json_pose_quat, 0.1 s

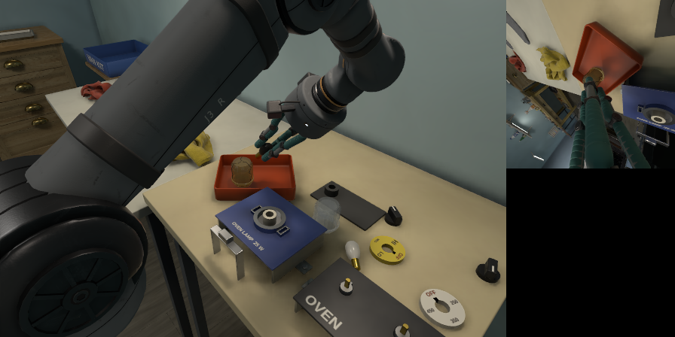R 626 259 114, -12 64 -76, 44 -65 -62, 24. Camera 235 -182 474, 51 64 -58, 77 -63 -2
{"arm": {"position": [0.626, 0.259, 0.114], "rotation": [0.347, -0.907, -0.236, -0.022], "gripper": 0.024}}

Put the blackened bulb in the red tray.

{"arm": {"position": [0.642, 0.277, 0.094], "rotation": [0.398, -0.911, -0.111, 0.016], "gripper": 0.019}}
